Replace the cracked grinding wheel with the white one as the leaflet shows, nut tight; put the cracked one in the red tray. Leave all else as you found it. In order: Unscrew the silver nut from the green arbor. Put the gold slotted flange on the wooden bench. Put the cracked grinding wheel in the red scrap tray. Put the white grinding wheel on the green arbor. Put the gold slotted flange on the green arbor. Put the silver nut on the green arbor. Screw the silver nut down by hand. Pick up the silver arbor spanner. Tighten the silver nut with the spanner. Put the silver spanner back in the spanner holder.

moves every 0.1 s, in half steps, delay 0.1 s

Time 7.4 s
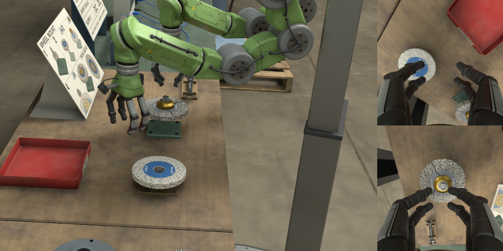C527 R495682677500600500400500504029t518477647i518523646m482523646r482477646e561642709 L468684603500600500434500575062t518539647i518461647m482461647r482539647e540644622

R502514506500530500500
R504516505500532500500
R504516505500532503500
R505516504500532503500
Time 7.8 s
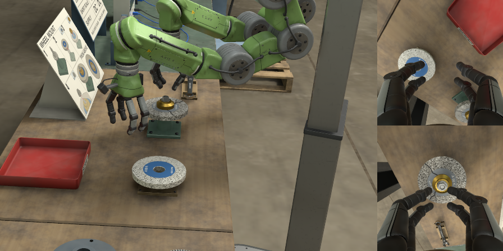C527 R494686678501600500404501526029t518477647i518522646m482522646r482478646e561646709 L468684603500600500434500575062t518539647i518461647m482461647r482539647e540644622

R505514504500532500500
R502514503500534500500
R502516503500532500500
R502520503498520501500
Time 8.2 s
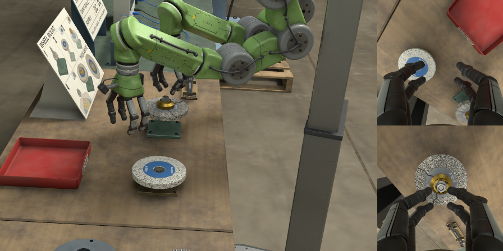C527 R495689679500600500413500550029t518477647i518522646m482522646r482478646e561650709 L468684603500600500434500575062t518539647i518461647m482461647r482539647e540644622

R502524503
R504522502
R504516502
hold
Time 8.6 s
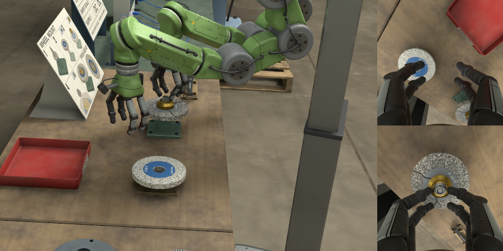C527 R495694679500600500416500555029t518477647i518522646m482522646r482478646e562655709 L468684603500600500434500575062t518539647i518461647m482461647r482539647e540644622

hold
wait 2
Rt500505500i500495500m500495500r500505500
Ri500490500m500490500r500510500
R503500500t500505500i500495500m500495500r500505500
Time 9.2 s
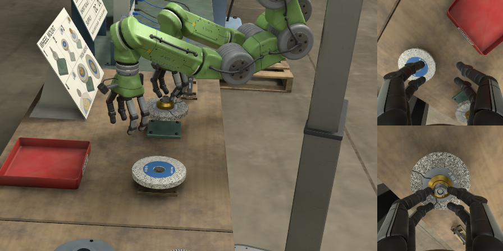C527 R495695679500600500416500555027t518478647i518522646m482522646r482478646e562656710 L468684603500600500434500575062t518539647i518461647m482461647r482539647e540644622

Rt500505500i500495500m500495500r500505500
R503500500500498500500t500505500i500501500m500497500r500503500
R501498502500494500500t500503499i500493498m500494498r500506498
R501498502500488500500t500508496i500484494m500487495r500513495
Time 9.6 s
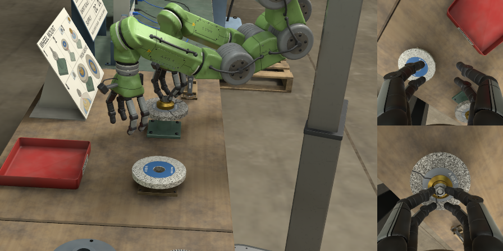C527 R495695679500600500416500554017t518484647i518517647m482515647r482485647e562656709 L468684603500600500434500575062t518539647i518461647m482461647r482539647e540644622

R500500503500478500500t500513493i500476489m500480490r500520490
R496498505500456500500t500514493i500476488m500483491r500517491
R494498505500434500500t500515494i500475489m500485493r500515493
R490498503500410500500i500475489
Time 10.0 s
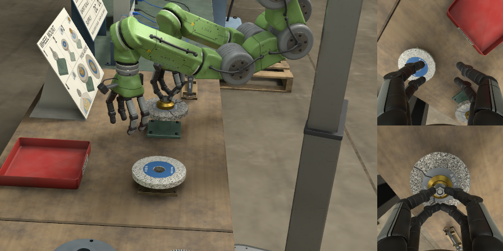C527 R494695679500600500407500537014t519485646i518515646m482506643r482494643e561655709 L468684603500600500434500575062t518539647i518461647m482461647r482539647e540644622

R486498501500392500500
R486498498498384501500
R486498495498384501500
R488498491500384500500
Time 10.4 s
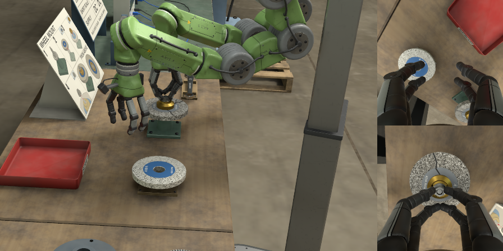C527 R491695679500600500408500461014t519485646i518515647m482505643r482495643e559651709 L468684603500600500434500575062t518539647i518461647m482461647r482539647e540644622

R490498487500384500500t499515494i500478490m500487494r500513494
R492498486498382501500
R496498485498382501500t499514494i500480491m500488494r500512494
R500498483501384502500m500489494r500511494
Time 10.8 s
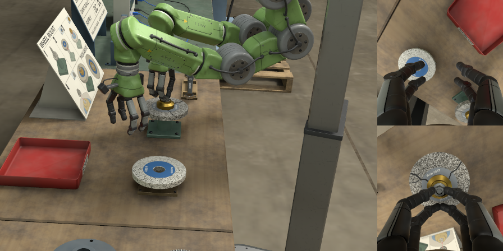C527 R488695677501600499472500404014t519485647i518514647m482505644r482495644e557647708 L468684603500600500434500575062t518539647i518461647m482461647r482539647e540644622

R502500483501384502500t500513495i500481492m500490495r500510495
R506500485498384501500i500482492e505478496
R511500484498384501500
R513500488500384500500t499512495i501482492m500491496r500509496
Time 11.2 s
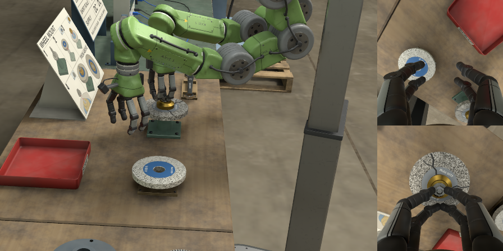C527 R489695673501600500556500417014t519485647i518515647m482506644r482494644e557643706 L468684603500600500434500575062t518539647i518461647m482461647r482539647e540644622

R516500491500382500500
R518500494498384501500
R520500497498382501500
R521500502500382500500
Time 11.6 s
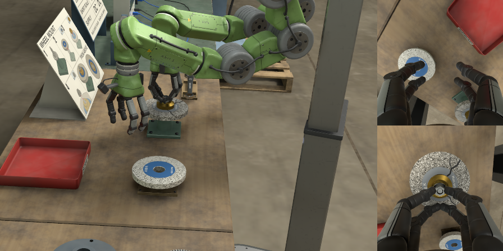C527 R492695671500600500600500491014t519485646i518515647m482506644r482494644e560640707 L468684603500600500434500575062t518539647i518461647m482461647r482539647e540644622

R519500506500384500500e516498508
R517500510500384500500i501480491e514508509
R516500511499384498500i501480491e514510509
R512500513499382498500i501480491e512508509
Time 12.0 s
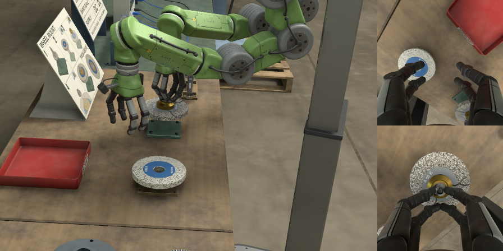C527 R495695673500600501570500572014t519485646i518515647m482506644r482494644e563639708 L468684603500600500434500575062t518539647i518461647m482461647r482539647e540644622

R508500517499382498500i501480491m500490495r500510495e509504508
R506500518500382500500i501480491e506504508
R502500516500392500500i501480491e505508506
R501500512499434498500i501480491e501510504 Le500500500
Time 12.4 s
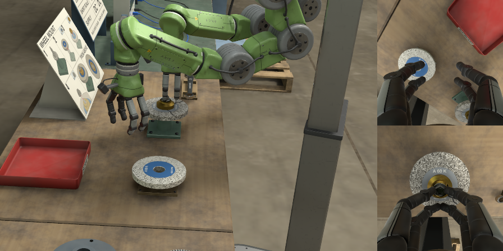C527 R497695676500600501488499599014t519485646i518515647m482506644r482494644e565640710 L468684603500600500434500575062t518539647i518461647m482461647r482539647e540644622

R504500505499476498500i501480491
Ri501480491
Ri501480491
Rt500509496i501484494m500492496r500508496
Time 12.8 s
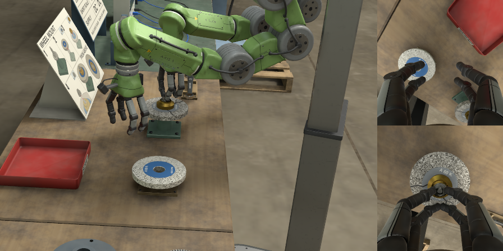C527 R496695677500600500459500591014t519485646i518515647m482506644r482494644e565641710 L468684603500600500434500575062t518539647i518461647m482461647r482539647e540644622

Rt500503499i500495498m500497499r500503499
R504502502500502500500t500499500i500501500m500501500r500499500
R504502502500504500500t500499500m500501500r500499500
R504500499500508500500t500498500i500502500m500502500r500498500
R505500496500526500500t500498500i500502500m500502500r500498500
R504500495500548500500t500494500i500506500m500508501r500492501
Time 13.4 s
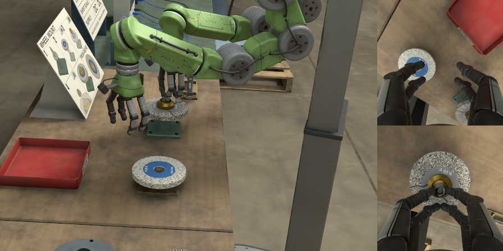C527 R497695677500600500462500592018t519483646i518517647m482508644r482492644e565641710 L468684603500600500434500575062t518539647i518461647m482461647r482539647e540644622

R503498490500576500500i500506500m500511502r500489502
R502498486500600500500m500511502r500489502
R498498484501610502500t500499500i500501500m500508501r500492501
R495498484501612502500
